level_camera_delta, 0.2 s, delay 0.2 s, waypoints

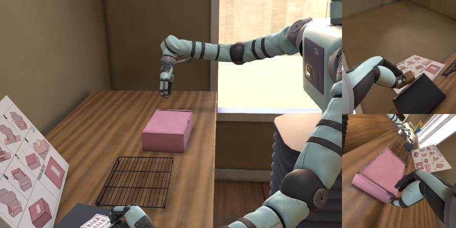R -29 440 1348, 0 100 0, -36 0 -93, 25, tips 12 21 104, 18 58 105, 3 58 105. L -130 480 605, -69 48 55, 40 88 -27, 0, tips 13 -37 103, 18 -43 105, 5 -44 105. Base. Camera 1378, -1 37 93, 100 3 0

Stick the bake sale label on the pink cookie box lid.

R500501500499499500501t501500500i500500500m500500500 L513474496500500500500t505468479i497526484m500512493 B500500500
